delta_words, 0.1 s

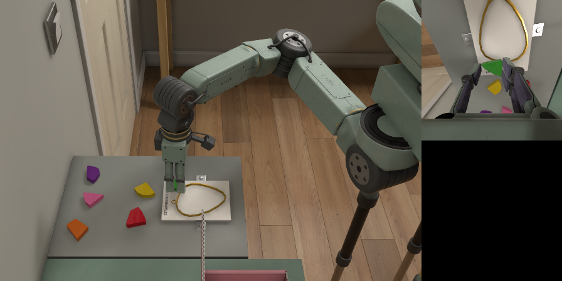R -61 888 807, -1 100 0, -12 0 -99, 42. Base. Camera 942, 1 69 73, 100 -2 0

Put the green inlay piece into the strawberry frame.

R right 17 down 6 near 12 ccw 18 close 6
